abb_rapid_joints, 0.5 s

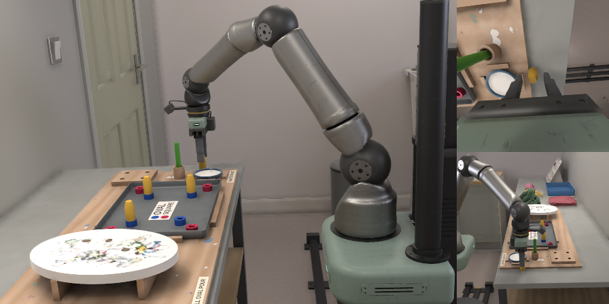R joints 19 28 -23 95 12 60 -45, 468 -311 874, 0 0 -100, -1 -100 0, 44. Torso joints 374. Base. Camera 226 1272 1317, 10 -96 -26, -99 -8 -7
MoveAbsJ [18.9,27.6,-23.0,94.8,12.1,60.1,-45.2], vmax, fine, tool0;
g_MoveTo 44.4;
Set_torso [374.0];
Set_base [0.0,0.0,0.0];

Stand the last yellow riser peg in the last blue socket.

MoveAbsJ [19.3,28.7,-22.5,96.0,12.7,57.7,-45.6], vmax, fine, tool0;
